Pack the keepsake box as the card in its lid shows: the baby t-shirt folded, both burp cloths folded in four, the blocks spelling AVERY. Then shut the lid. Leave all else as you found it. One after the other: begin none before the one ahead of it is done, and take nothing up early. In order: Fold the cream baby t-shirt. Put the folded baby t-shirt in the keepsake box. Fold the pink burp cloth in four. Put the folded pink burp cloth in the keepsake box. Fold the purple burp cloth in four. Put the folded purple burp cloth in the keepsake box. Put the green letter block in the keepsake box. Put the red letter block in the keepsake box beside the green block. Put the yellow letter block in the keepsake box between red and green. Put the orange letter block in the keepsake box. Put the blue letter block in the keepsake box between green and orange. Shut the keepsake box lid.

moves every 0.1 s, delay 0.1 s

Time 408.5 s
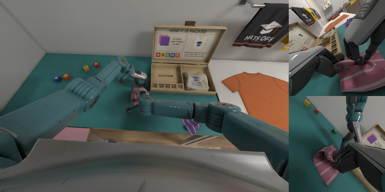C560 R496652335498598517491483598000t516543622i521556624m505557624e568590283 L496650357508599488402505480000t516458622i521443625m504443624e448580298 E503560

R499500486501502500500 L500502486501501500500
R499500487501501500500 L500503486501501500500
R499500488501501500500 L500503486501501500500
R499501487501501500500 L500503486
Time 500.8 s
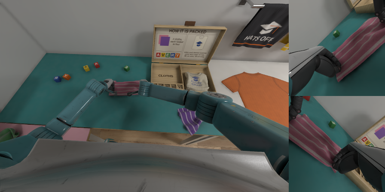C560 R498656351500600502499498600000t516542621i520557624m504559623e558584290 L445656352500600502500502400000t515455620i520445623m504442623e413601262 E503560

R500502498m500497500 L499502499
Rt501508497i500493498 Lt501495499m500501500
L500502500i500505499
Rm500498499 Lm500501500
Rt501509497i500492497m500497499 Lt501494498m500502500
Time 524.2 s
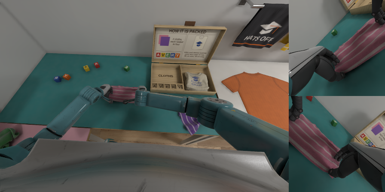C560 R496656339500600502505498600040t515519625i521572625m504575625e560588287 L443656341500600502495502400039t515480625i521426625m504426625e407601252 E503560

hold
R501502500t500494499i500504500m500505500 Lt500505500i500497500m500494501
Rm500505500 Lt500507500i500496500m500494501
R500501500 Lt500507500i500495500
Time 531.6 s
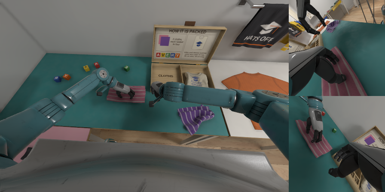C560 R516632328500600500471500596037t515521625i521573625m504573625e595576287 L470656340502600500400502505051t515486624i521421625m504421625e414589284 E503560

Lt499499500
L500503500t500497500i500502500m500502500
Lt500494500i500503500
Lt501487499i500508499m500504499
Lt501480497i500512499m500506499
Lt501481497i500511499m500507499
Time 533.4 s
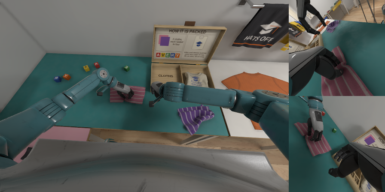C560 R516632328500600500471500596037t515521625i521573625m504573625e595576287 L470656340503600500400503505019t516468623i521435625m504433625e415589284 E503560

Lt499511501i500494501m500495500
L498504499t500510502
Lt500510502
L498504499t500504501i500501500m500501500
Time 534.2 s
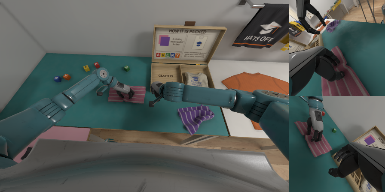C560 R516632328500600500471500596037t515521625i521573625m504573625e595576287 L470656340502600501400502505029t515473624i521431625m504429625e415589284 E503560

L500503499t501486496i500509498m500506499
Lt501491497i500507498m500505499
L499503500m500504500
Lt500496499i500505499m500503500
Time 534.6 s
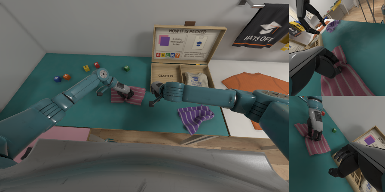C560 R516632328500600500471500596037t515521625i521573625m504573625e595576287 L470656340502600500400502505004t517457620i521441623m504436623e415590283 E503560

hold
L499503500t500497500m500502500
Lt500500501i499502500
hold
L499504500t500494498i499506499m500503500
Lt501493498
L499503500t501492497i500506498
Lt501491497i500507498m500503499
hold
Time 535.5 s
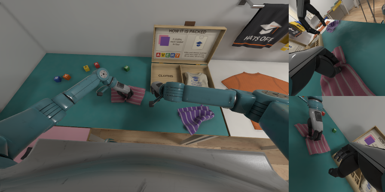C560 R516632328500600500471500596037t515521625i521573625m504573625e595576287 L470656340503600500400503505002t516458621i521443624m504440624e415590284 E503560

hold
Lt501491497
Lm500503500
Li500508498
Lt501490496
Lm500503499
Lt501489496i499509497m500503499
hold
Lm500503499
Lt501488496
hold
L499503499m500503499
L499500499m500504499
L499495499499500501500i500510496
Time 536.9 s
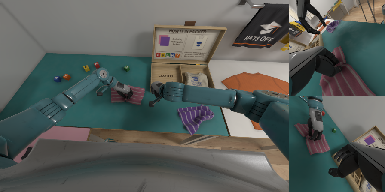C560 R516632328500600500471500596037t515521625i521573625m504573625e595576287 L470656340503600500400503505000t516458622i521443625m504442624e415589284 E503560

L499491500t501488495
L500488501500500501500m501504498
L500486500
L501485500500500501500
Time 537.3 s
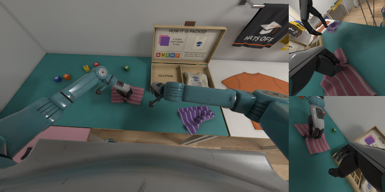C560 R516632328500600500471500596037t515521625i521573625m504573625e595576286 L470652340501600500400501505000t517457622i522443625m504443624e413589284 E503560

L500484500
L500483500
L501483501
L501483501
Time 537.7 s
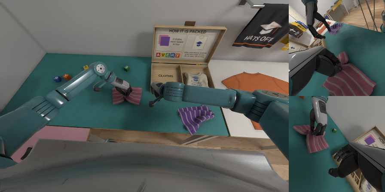C560 R516632328500600500471500596037t515521625i521573625m504573625e595576286 L470645340500600500400500504000t517457622i522443625m505443624e411587284 E503560

L501482500500500501500
L501482500
L501483500
L502484501
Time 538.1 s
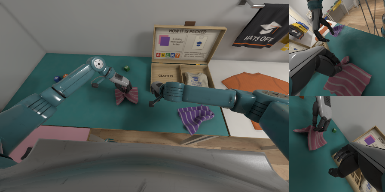C560 R516632328500600500471500596037t515521625i521573625m504573625e595576286 L470637340499600500400499504000t517457622i522443625m505443624e409585285 E503560

L502483501
L502483501
L502483501
L502483501
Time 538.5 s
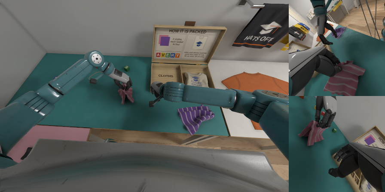C560 R516632328500600500471500596037t515521625i521573625m504573625e595576286 L471630340499600500400499504000t517457622i522443625m505443624e408583286 E503560

L502482501
L502483501
L503483501
L502483502
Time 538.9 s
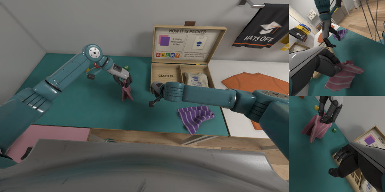C560 R516632328500600500471500596037t515521625i521573625m504573625e595576286 L472622341499600500400499505000t517457622i522443625m505443624e407581288 E503560

L502489501
hold
L500500500
hold
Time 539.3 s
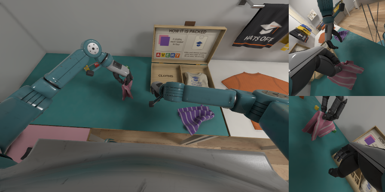C560 R516632328500600500471500596037t515521625i521573625m504573625e595576286 L473618341500600500400500504000t517457622i522443625m505443624e407579289 E503560

hold
hold
hold
hold
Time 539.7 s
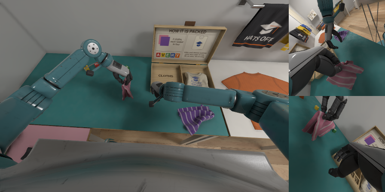C560 R516632328500600500471500596037t515521625i521573625m504573625e595576286 L473619341500600500400500504000t517457622i522443625m505443624e407579289 E503560

hold
hold
hold
L499500500
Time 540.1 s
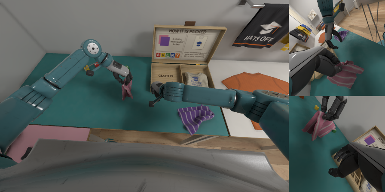C560 R516632328500600500471500596037t515521625i521573625m504573625e595576286 L473619341500600500400500504000t517457622i522443625m505443624e407579289 E503560

L498500499 B500499499
L496500499 B501497498
L495500499500499500500 B501496497
L493500499 B501496497
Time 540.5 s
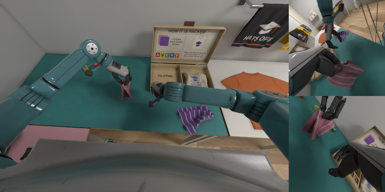C560 R516632328500600500471500596037t515521625i521573625m504573625e594576287 L471618341500600500400500504000t517457622i522443625m505443624e406579289 E503560

L490500498 B501495496
L488500497500499500500 B502493495
L488500497 B502492495
L487500498500499500500 B502492494
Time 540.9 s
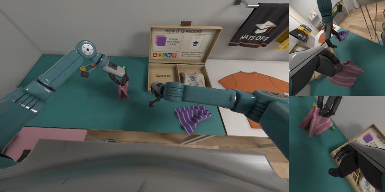C560 R516632328500600500471500596037t515521625i521573625m504573625e594576287 L467619340500600500400500503000t517457622i522443625m505443624e403579287 E503560

L485500497500499500500 B502491493
L483500496500498500500 B502490493
L483500495 B502489492
L481500495500498500500 B503488491
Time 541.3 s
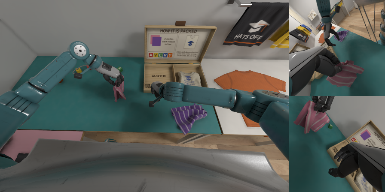C560 R516632328500600500471500596037t515521625i521573625m504573625e594576287 L460618338500600500400500501000t517457622i522443625m505443624e398578283 E503560

L480500495499498501500 B503488491
L479500495499498500500 B503487491
L478500494500498500500 B503486490
L477500493500498500500 B503486489
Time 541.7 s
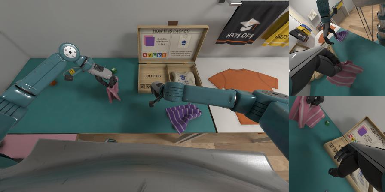C560 R516632328500600500471500596037t515521625i521573625m504573625e594576287 L451619336500600499400500498000t517457622i522443625m505443624e392577278 E503560

L477500493500498500500 B504486489
L475501493500498500500 B504485489
L475500493500498500500 B504484489
L475500492500498501500 B503484489
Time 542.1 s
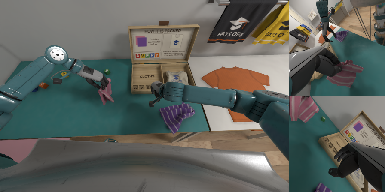C560 R516632328500600500471500596037t515521625i521573625m504573625e594576287 L441619333500600500400500495000t517457622i522443625m505443624e386574272 E503560

L475500492500497500500 B503484488
L474500491500497500500e484487485 B504484488
L474500491500498500500e485485485 B504484488
L475500491499498500500 B504484488
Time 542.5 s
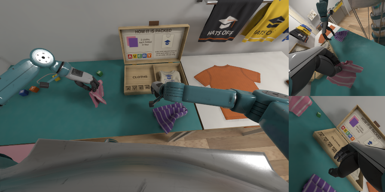C560 R516632328500600500471500596037t515521625i521573625m504573625e594576287 L430618329499600500400499491000t517457622i522443625m505443624e379570265 E503560

L474500490499497500500 B504484488
L474500490500497500500 B503484489
L475500491500498500500 B503484489
L476500490500498500500 B504485489
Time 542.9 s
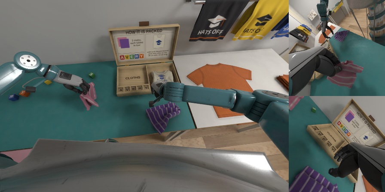C560 R516632328500600500471500596037t515521625i521573625m504573625e594576287 L419619325500600499401500487000t517457622i522443625m505443624e373564258 E503560

L477500491500498500500 B504485489
L477501491500498501500 B503485489
L478500490500498501500 B503486489
L479500490500498500500 B503486490
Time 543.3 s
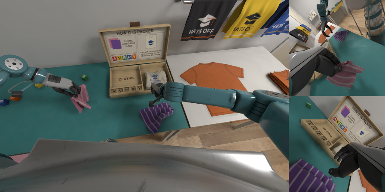C560 R516632328500600500471500596037t515521625i521573625m504573625e594576287 L409619321499600500401499484000t517457622i522443625m505443624e370557253 E503560

L479500491500498500500 B503487490
L480500491500498500500 B503487491
L481500492500498500500 B503488491
L483500492 B503489492
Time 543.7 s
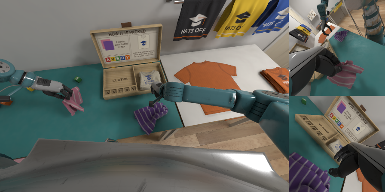C560 R516632328500600500471500596037t515521625i521573625m504573625e594576287 L400619317499600500402499481000t517457622i522443625m505443624e367550249 E503560

L485500493500499500500 B503490492
L485500493500498500500 B502490493
L487500493 B502491494
L489500493500499500500 B502492494
